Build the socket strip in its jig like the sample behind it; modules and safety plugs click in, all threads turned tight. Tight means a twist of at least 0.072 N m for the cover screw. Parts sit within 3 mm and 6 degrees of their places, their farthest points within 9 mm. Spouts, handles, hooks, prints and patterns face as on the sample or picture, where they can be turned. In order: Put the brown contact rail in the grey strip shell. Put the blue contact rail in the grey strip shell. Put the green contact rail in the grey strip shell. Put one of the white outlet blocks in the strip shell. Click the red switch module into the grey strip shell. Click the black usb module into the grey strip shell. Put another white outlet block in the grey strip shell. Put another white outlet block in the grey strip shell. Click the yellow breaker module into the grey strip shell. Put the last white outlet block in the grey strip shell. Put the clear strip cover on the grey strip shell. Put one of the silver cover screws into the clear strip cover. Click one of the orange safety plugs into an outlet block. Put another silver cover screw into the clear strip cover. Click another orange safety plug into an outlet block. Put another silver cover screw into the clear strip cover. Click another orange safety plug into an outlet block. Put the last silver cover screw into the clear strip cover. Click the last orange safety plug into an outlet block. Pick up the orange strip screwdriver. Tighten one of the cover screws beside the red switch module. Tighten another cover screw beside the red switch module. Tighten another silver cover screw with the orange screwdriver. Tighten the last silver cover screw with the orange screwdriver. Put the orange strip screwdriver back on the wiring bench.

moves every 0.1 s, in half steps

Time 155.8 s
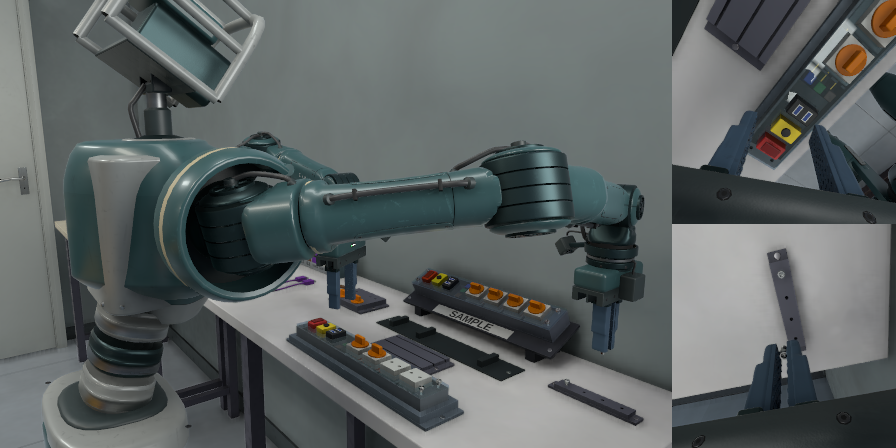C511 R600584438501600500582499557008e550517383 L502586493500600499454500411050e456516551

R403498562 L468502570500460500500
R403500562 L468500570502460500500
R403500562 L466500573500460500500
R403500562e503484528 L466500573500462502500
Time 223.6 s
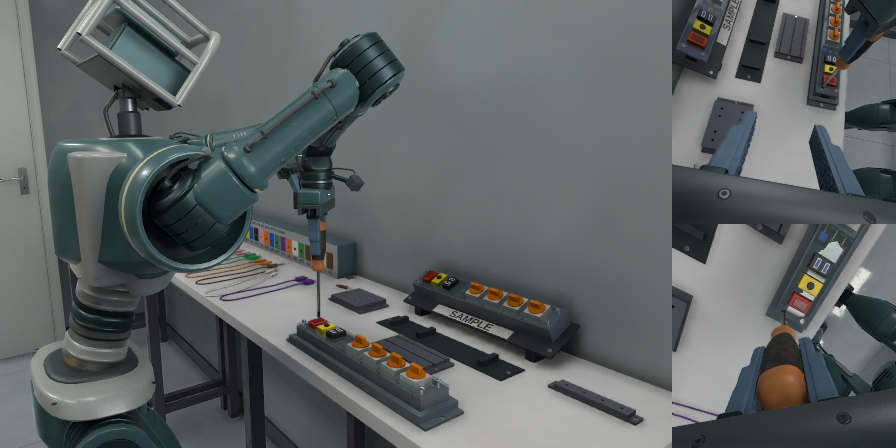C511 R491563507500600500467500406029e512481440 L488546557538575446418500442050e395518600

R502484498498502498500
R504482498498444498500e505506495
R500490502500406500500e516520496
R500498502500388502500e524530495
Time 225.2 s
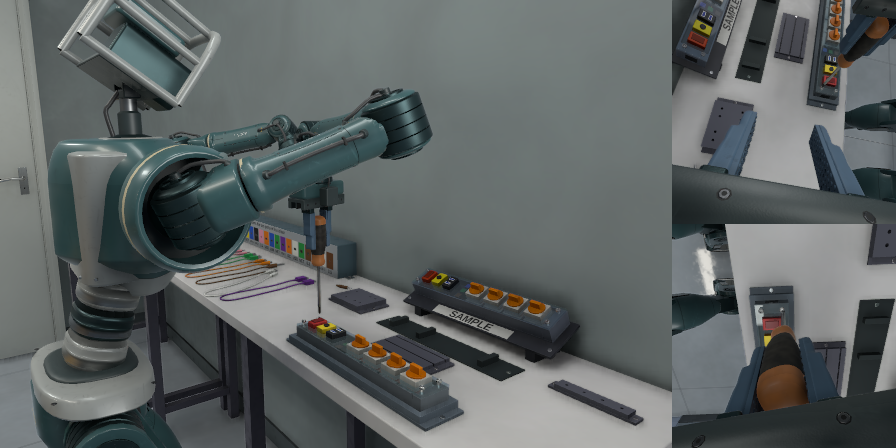C511 R492560508500600501562499578029e523501440 L488546557538575446418500442050e395518600

R498500500500384500500
R498500498498384500500e506520503
R500498500498384500500
R498498500500386500500
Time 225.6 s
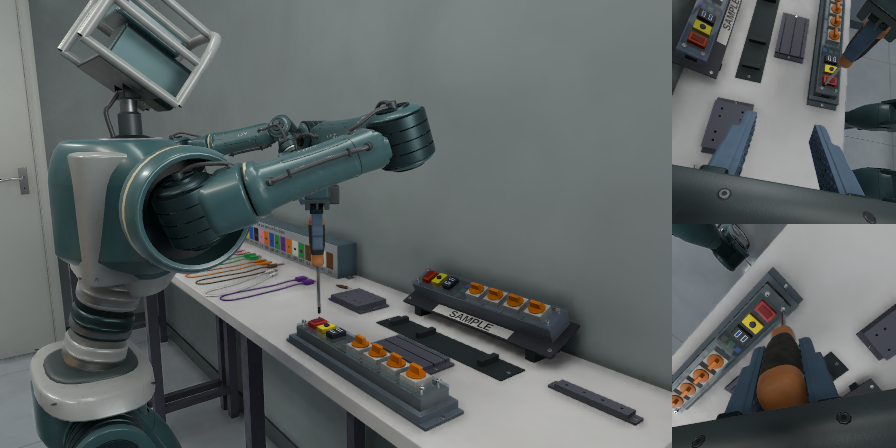C511 R491560508500600500483500599029e525505441 L488546557538575446418500442050e395518600

R498500498500386502500e506520501
R500500498498384500500
R500502498500390500500
R500514500500418500500
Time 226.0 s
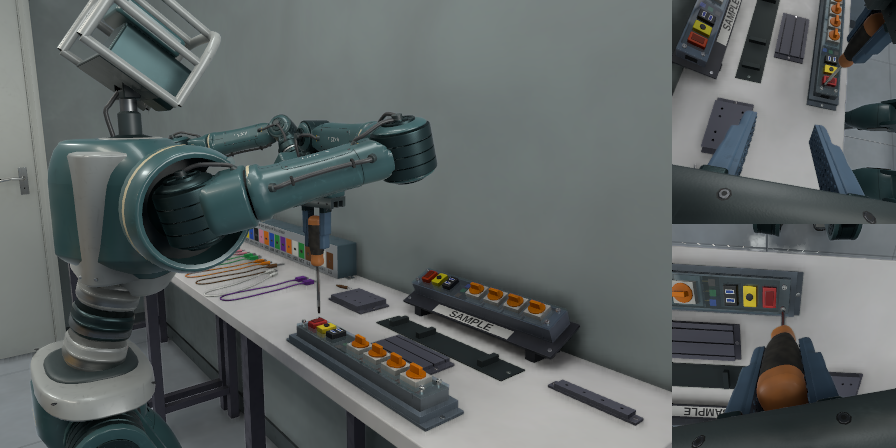C511 R491560508499600500416499555029e526510441 L488546557538575446418500442050e395518600

R500522498500450500500e502514502
R500516500500476500500
R500506500
hold
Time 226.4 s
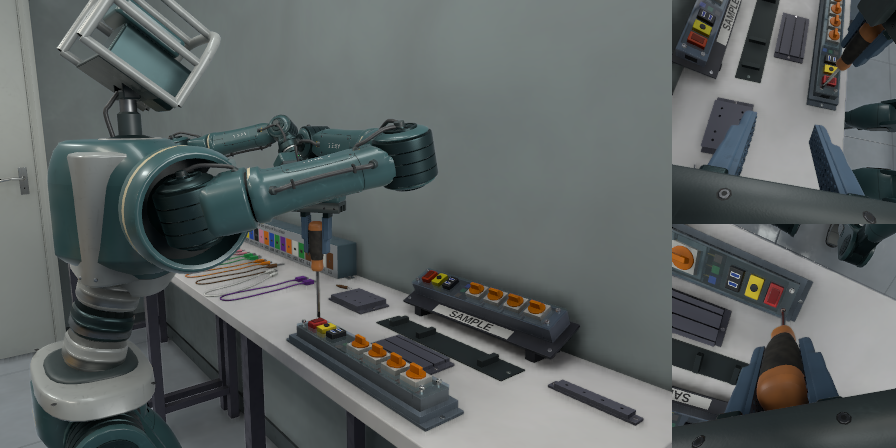C511 R491563507499600500406499533029e526512441 L488546557538575446418500442050e395518600

hold
R500504500500548500500
R500504502500594500500
R500504502500614500500e496482498
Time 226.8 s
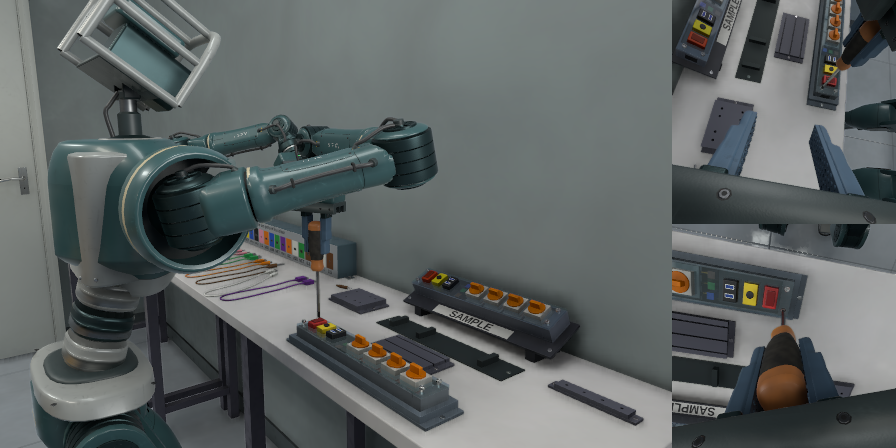C511 R491563507499600500421500561029e526511441 L488546557538575446418500442050e395518600

R500504502500616500500
R502504502500618500500
R502504502502618500500e495480495
R502504500502618500500
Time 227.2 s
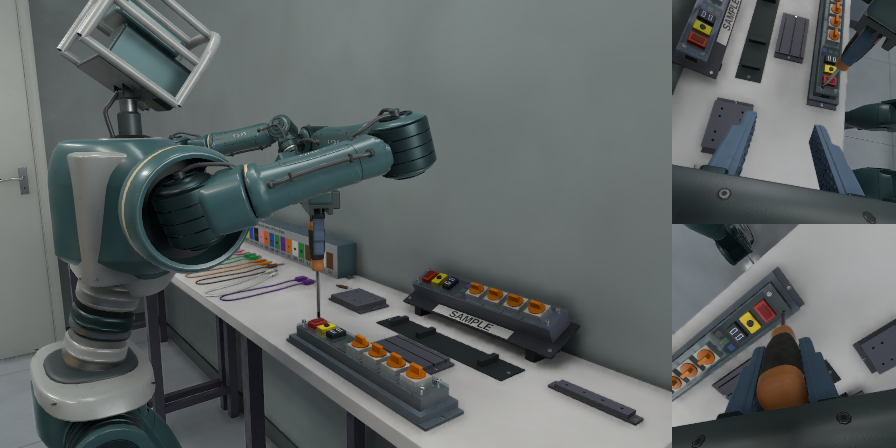C511 R491563508499600500492500600029e525507441 L488546557538575446418500442050e395518600

R502504500502618500500
R502504502502618500500e493478495
R502506502500618498500
R502506500500618498500
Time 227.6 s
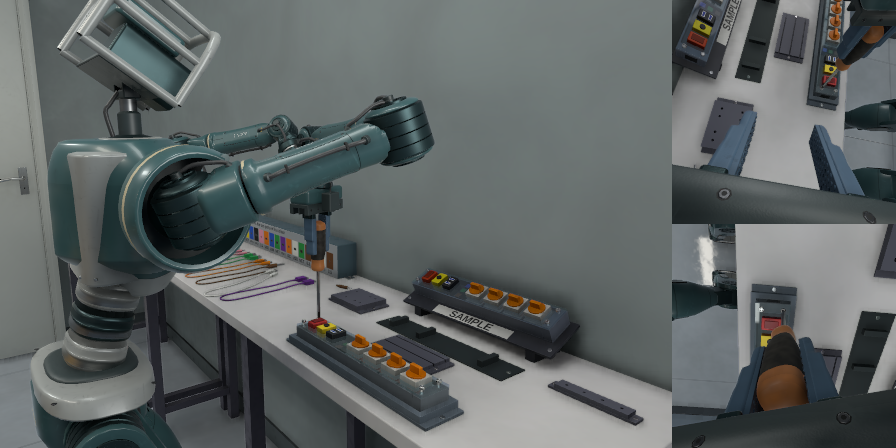C511 R491563508500600500568500573029e524502440 L488546557538575446418500442050e395518600

R504506500502618498500
R504506498502618498500e489474495
R504506500502618498500
R502506500500618498500
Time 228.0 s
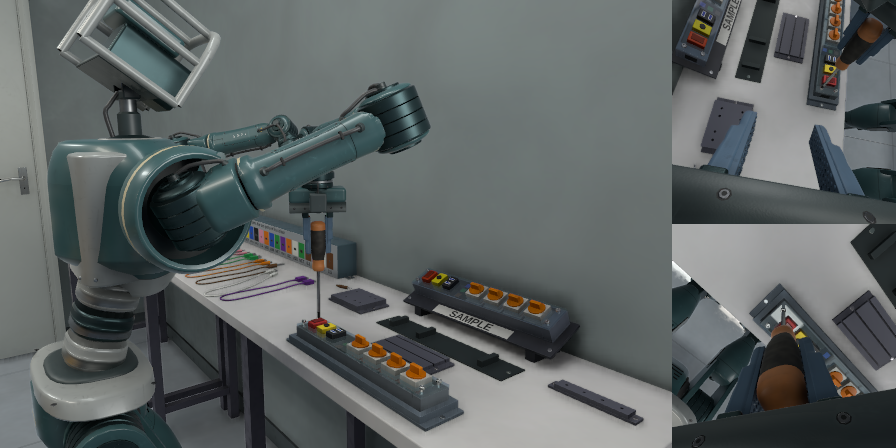C511 R492563507500600500600500498029e522498439 L488546557538575446418500442050e395518600

R502506498500618498500e486472502
R502506498500618498500
R502506498500618498500
R502506498500618498500
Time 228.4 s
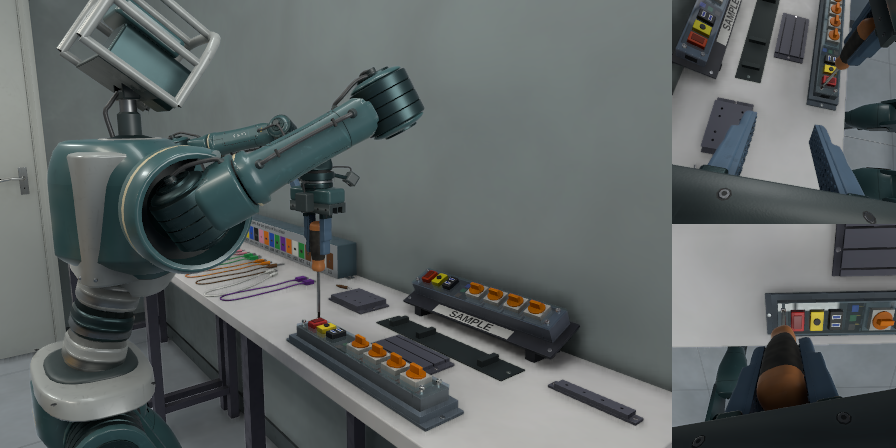C511 R492563507500600500566500425029e519492439 L488546557538575446418500442050e395518600

R502506498498618498500e480466504
R502506498498618498500
R500504498498610498500
R502494498
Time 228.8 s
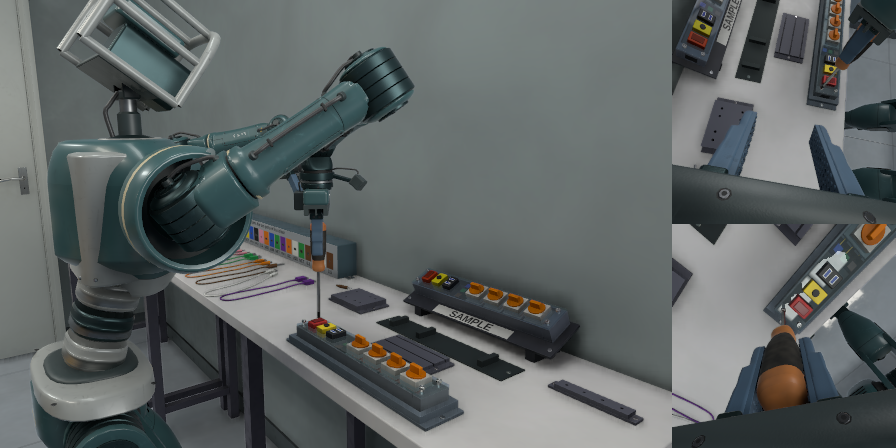C511 R491563507499600500490500400029e515486440 L488546557538575446418500442050e395518600

R502482498498502498500
R502482498498444498500
R500490500500404500500
R502500502500388500500e518528498
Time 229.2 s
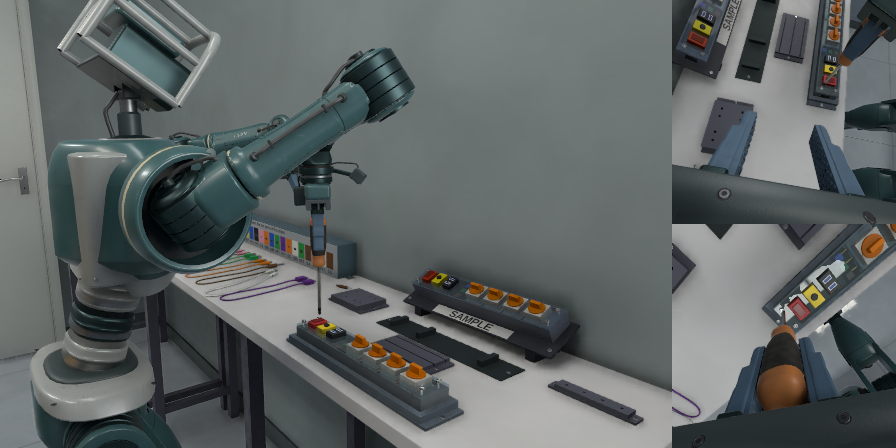C511 R492560507500600499520499402029e517488439 L488546557538575446418500442050e395518600

R502500502500386500500
R500500502500386500500
R500500502500386500500e516526500
R500500502500386502500
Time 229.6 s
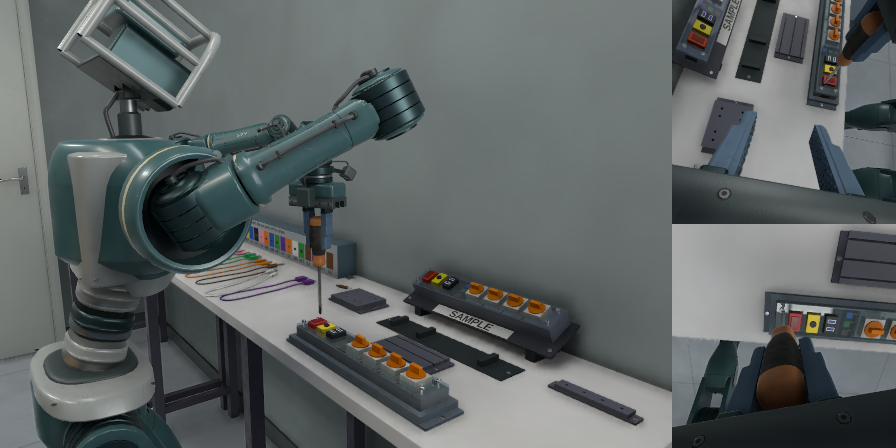C511 R492560507501600500586499449029e520494439 L488545557538575446418500442050e395518600

R498500502500384502500
R498500502500384500500e510524501
R500500502500386500500
R498500500500386500500
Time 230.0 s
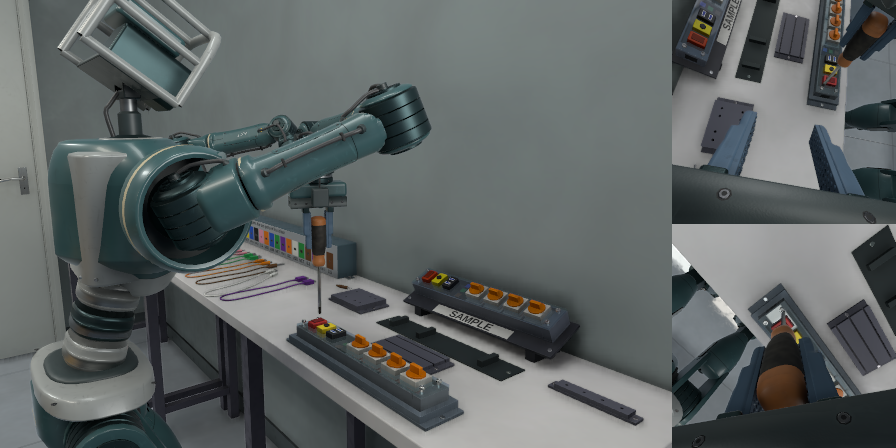C511 R492560508500600501596499529029e523499439 L488546557538575446418500442050e395518600

R498498502500386500500
R498500500500384500500e506518503
R498500500498384500500
R498500500500384500500
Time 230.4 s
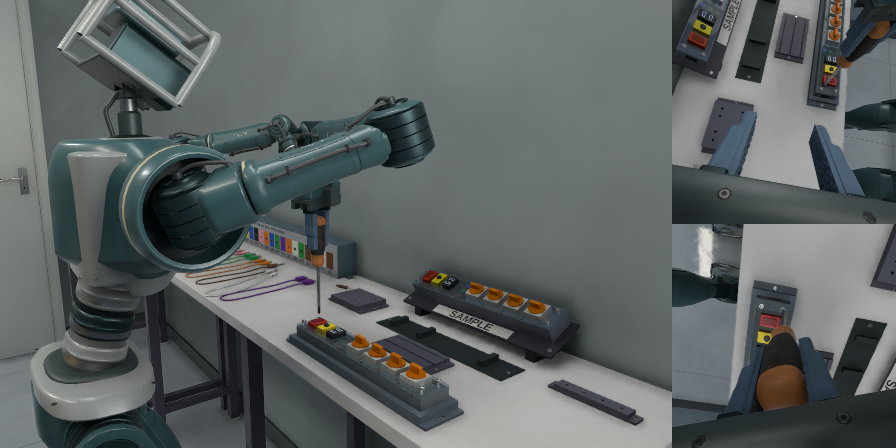C511 R491560508500600501542500591029e524504440 L488546557538575446418500442050e395518600

R498500500500384500500
R500500498500384500500e504518503
R498500500498386500500
R498498500498386500500
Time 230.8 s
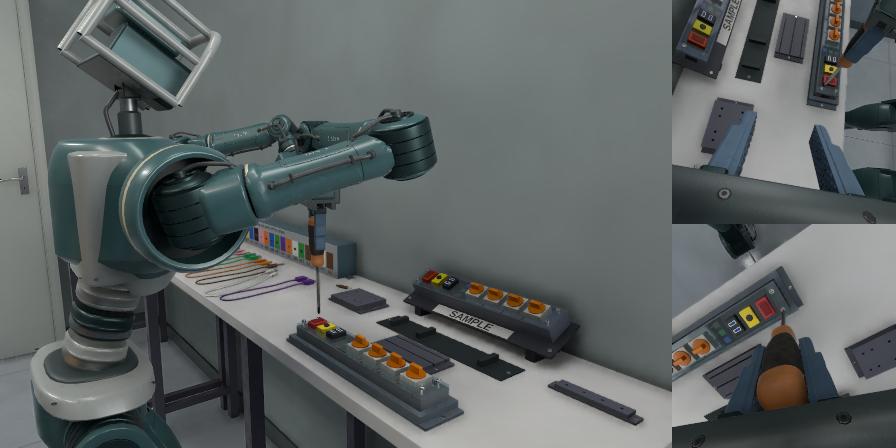C511 R491560508499600500461500592029e526508441 L488546557538575446418500442050e395518600

R500500500500384500500
R500500498500384500500e504516500
R500502498500390500500
R500512498500418500500
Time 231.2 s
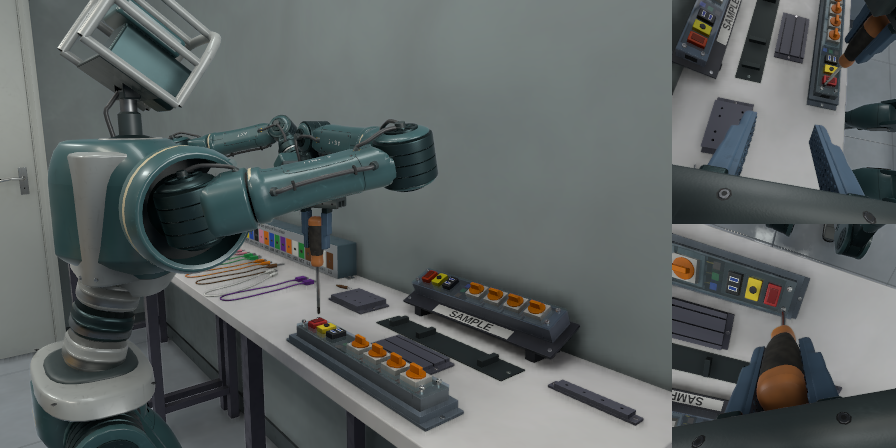C511 R491561507499600500406499534029e526512442 L488546557538575446418500442050e395518600

R500522500500450500500
R500516500500476500500
R500506500
hold
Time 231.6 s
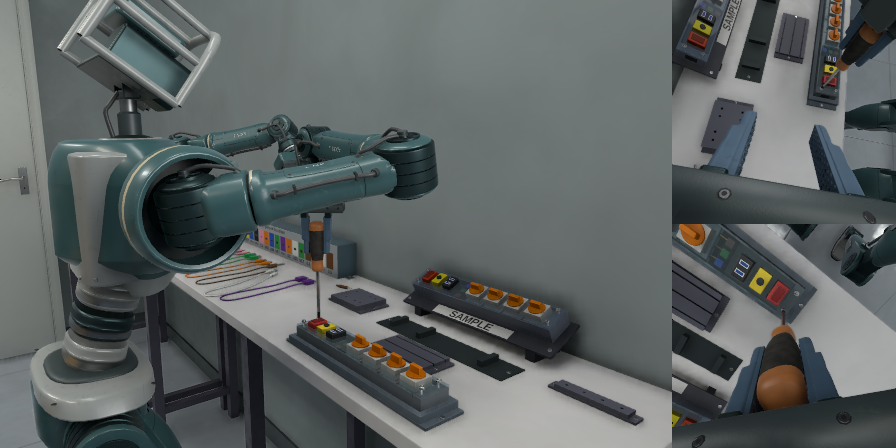C511 R491563507500600500401500511029e527515442 L488546557538575446418500442050e395518600

R500504500
R500504500500508500500
R500504500500548500500
R500504502500590500500e498482496
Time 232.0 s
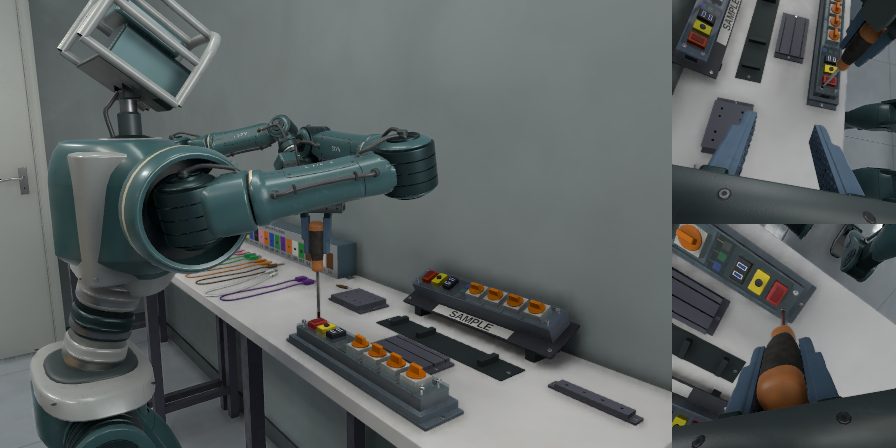C511 R491563507500600500403500523029e527515442 L488546557538575446418500442050e395518600

R500504502500612500500
R500504502500616500500
R502504502500618500500
R502506502502618500500e496482497
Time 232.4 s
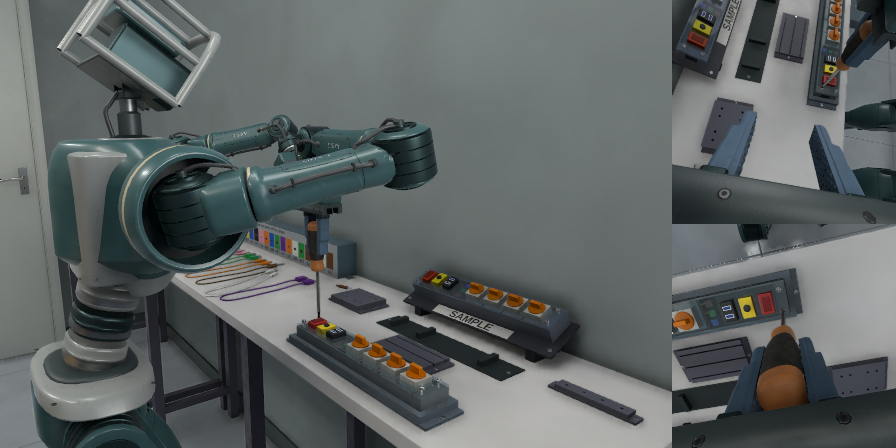C511 R491563508499600500450500586029e526511442 L488546557538575446418500442050e395518600

R502506502502618500500
R502506502502618500500
R502506502502618500500
R502506500502618500500e493478495
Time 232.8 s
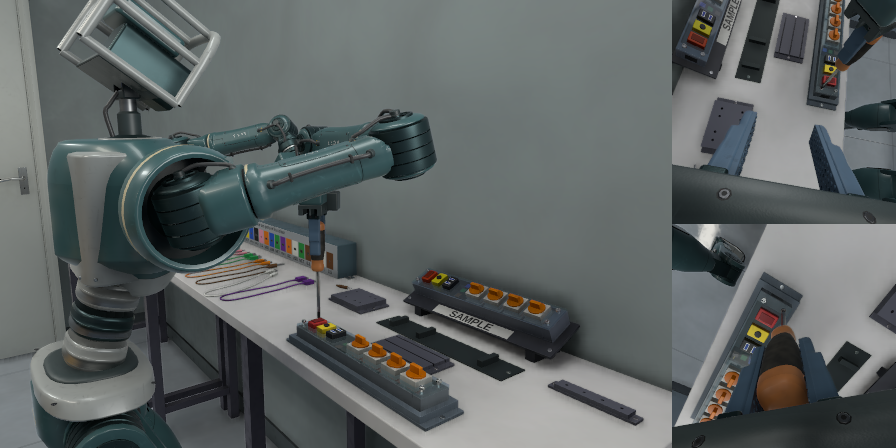C511 R491563508499600500530500595029e525507441 L488546557538575446418500442050e395518600

R502506500502618498500
R502506500502618498500
R504506500500618498500
R504506500502618500500e492478497
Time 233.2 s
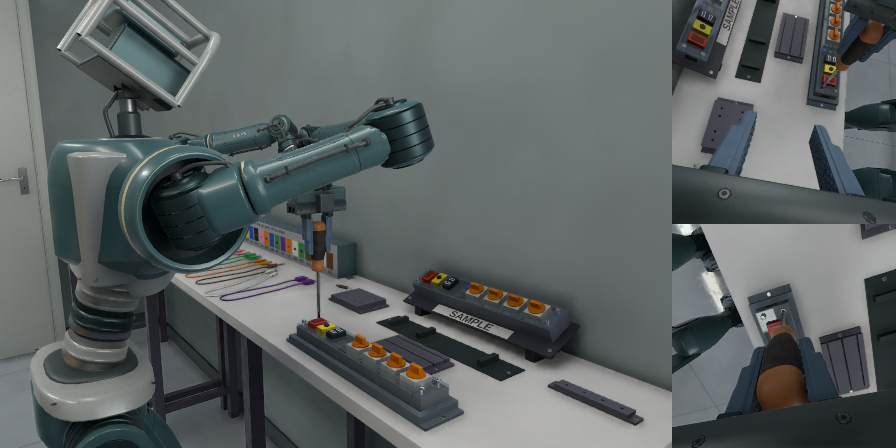C511 R491563508500600500591500541029e524503440 L488546557538575446418500442050e395518600

R504506500502618498500
R502506500500618498500
R502506500500618498500
R504506498500618498500e488472499
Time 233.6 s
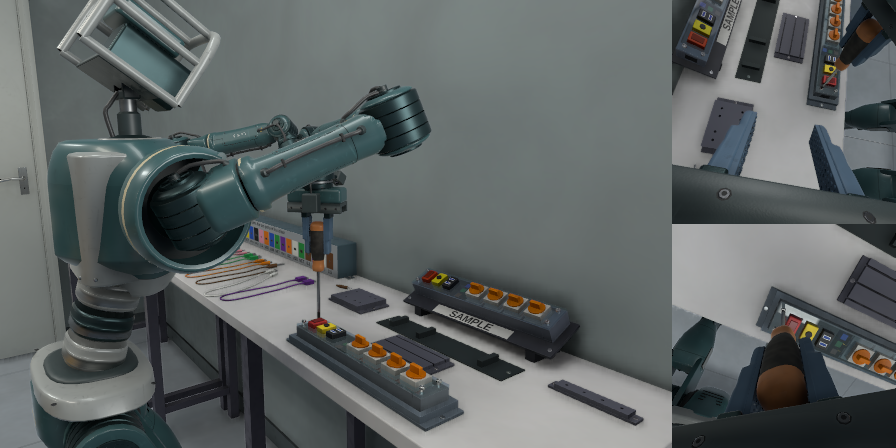C511 R492563507500600500592500460029e522499440 L488546557538575446418500442050e395518600

R502506498500618498500
R502506498500618498500
R502506498500618498500
R502506498498618498500e482468504
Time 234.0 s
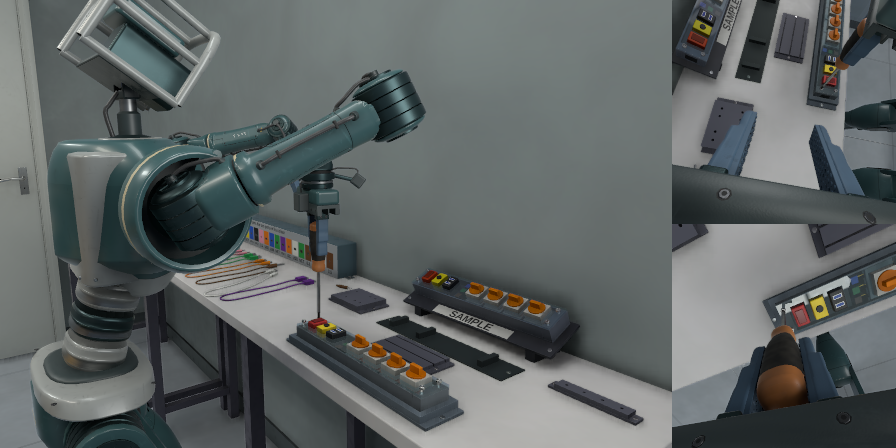C511 R492563507499600500532500405029e520493439 L488546557538575446418500442050e395518600

R500506498498618498500
R500504498498608498500
R502494498
R502482498498502498500
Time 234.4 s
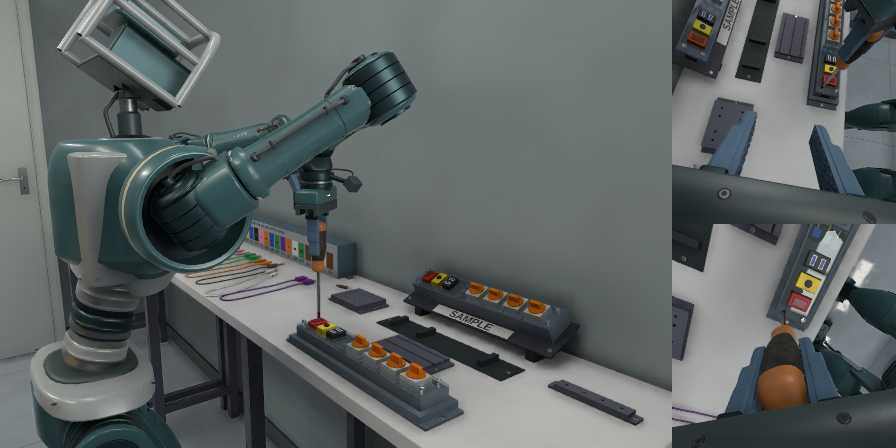C511 R491563507499600500466500406029e517488439 L488546557538575446418500442050e395518600

R502482500498444498500
R500492500500406500500
R502500502500390500500
R502500502500386500500e514524500
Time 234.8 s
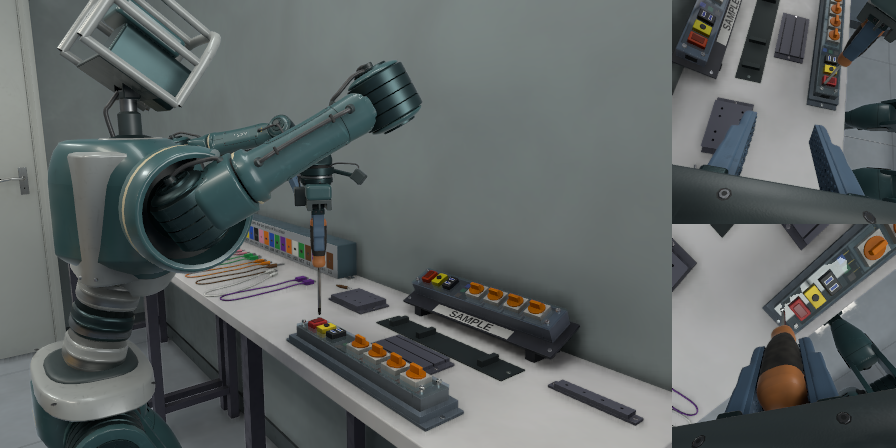C511 R492561507500600499522499402029e519492439 L488546557538575446418500442050e395518600

R500498502500384500500
R500500500500384500500
R500500502500384500500
R500500502500386502500e508522501
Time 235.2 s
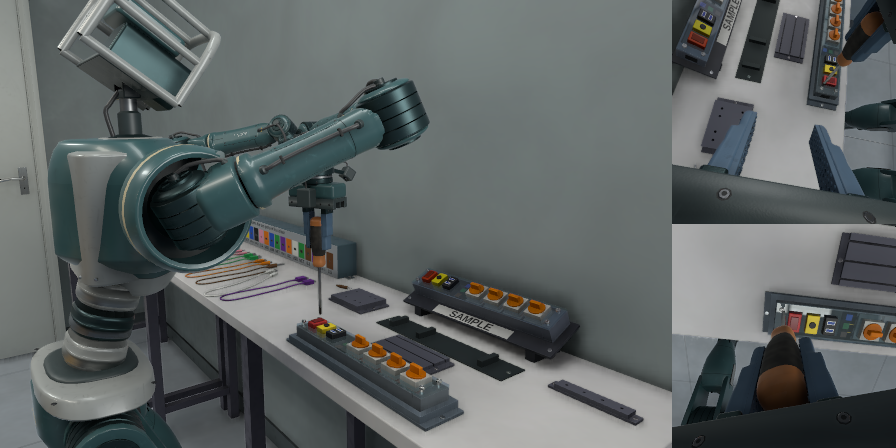C511 R492561507501600500587499451029e522497439 L488546557538575446418500442050e395518600

R500500502500386502500
R498500502500386500500
R498498502500384500500
R498500502500384500500e507520505
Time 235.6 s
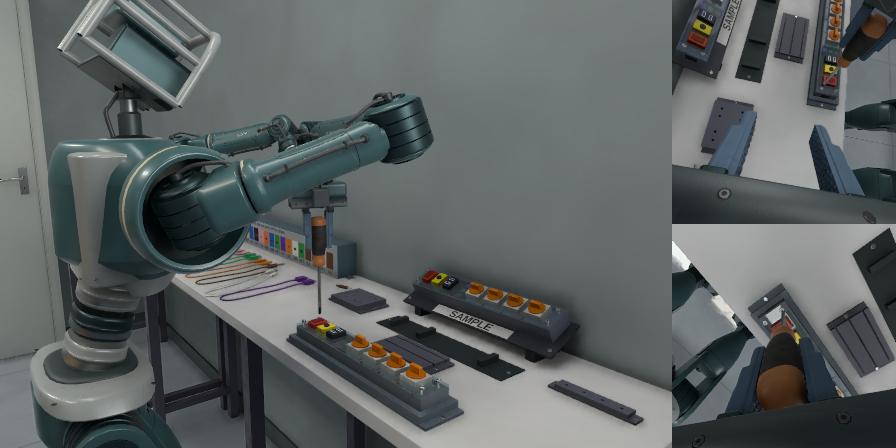C511 R492561508500600501595499532029e524502440 L488546557538575446418500442050e395518600

R500500500500384500500
R498500500500384500500
R498500500500386500500
R498500500498386500500e505516505
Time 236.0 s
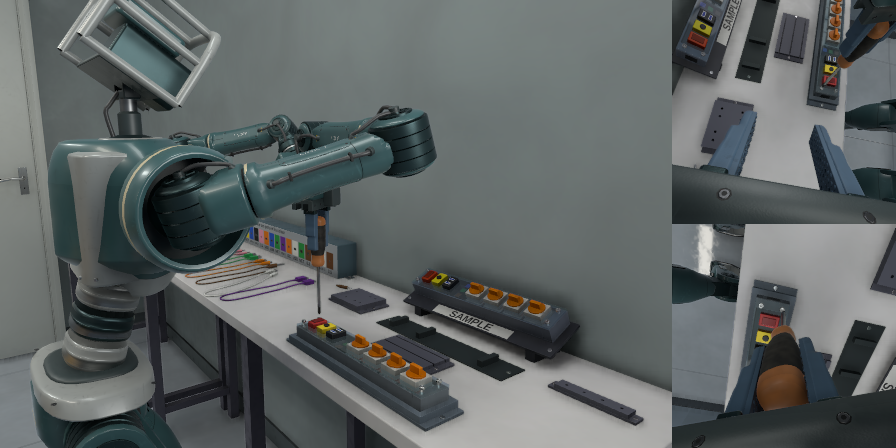C511 R491561508500600501540499592029e525507440 L488546557538575446418500442050e395518600

R498500500498384500500
R498498500500384500500
R500500498500384500500
R500500498500386500500e502512502
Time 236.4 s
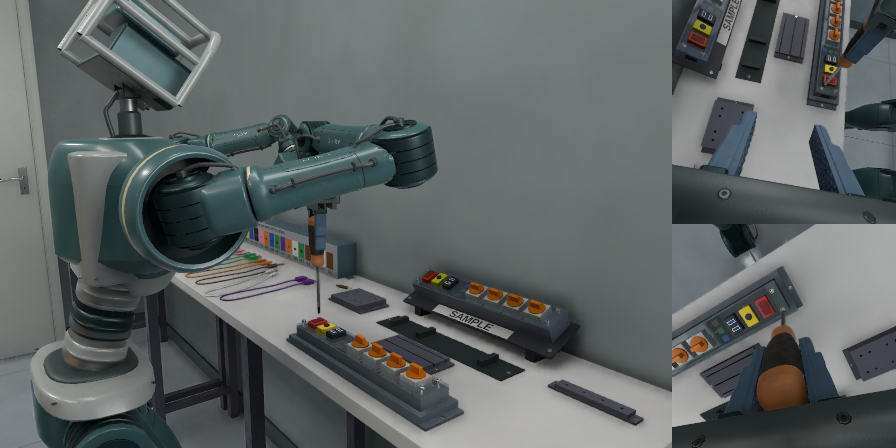C511 R491561508499600500458499591029e526511441 L488546557538575446418500442050e395518600

R498500498500386500500
R500502498500390500500
R500512500500418500500
R500522500500450500500
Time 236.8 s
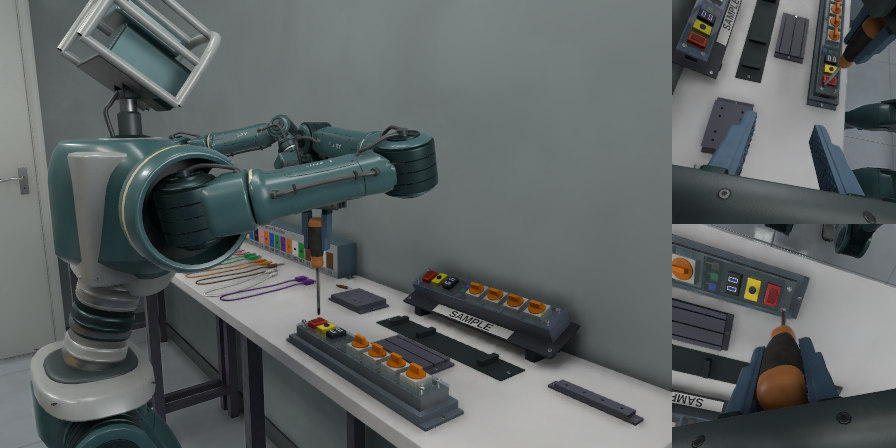C511 R491562507499600500408499539029e527515442 L488546557538575446418500442050e395518600

R500516500500476500500
R500506500
R500504500
hold
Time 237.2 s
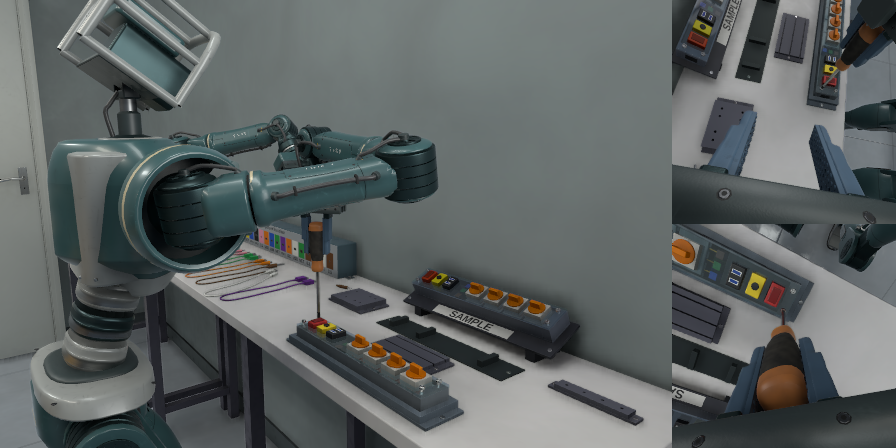C511 R491563507499600500404499528029e527516442 L488546557538575446418500442050e395518600

R500504500500508500500
R500504500500548500500
R500506502500590500500e498486498
R500506502500612500500
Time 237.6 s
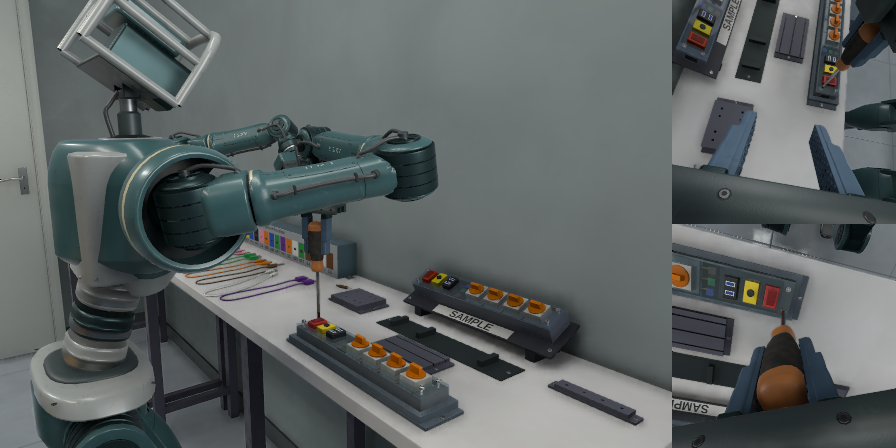C511 R491563507499600500418499557029e527515442 L488546557538575446418500442050e395518600

R500506502500616500500
R502506502500618500500
R502506502502618500500e497484494
R502506500502618500500
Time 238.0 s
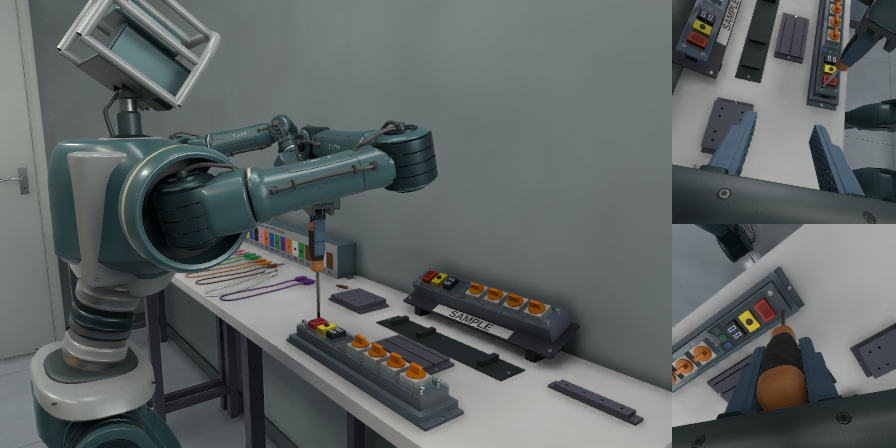C511 R491563508499600500487500599029e526512442 L488546557538575446418500442050e395518600

R502506500502618500500
R502506502502618500500e494480499
R502506502500618500500
R502506500500618498500
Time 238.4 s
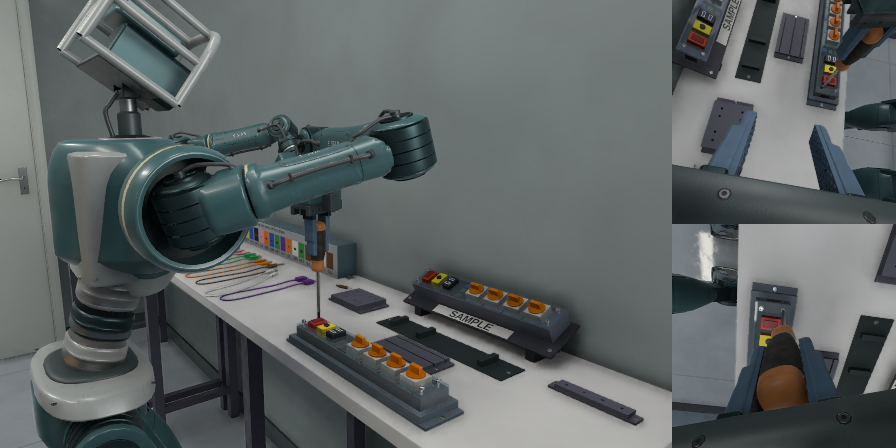C511 R491563508500600500565500576029e525508441 L488546557538575446418500442050e395518600

R502506500502618498500
R504506498502616498500e493478495
R504506500502618498500
R502506500500618498500
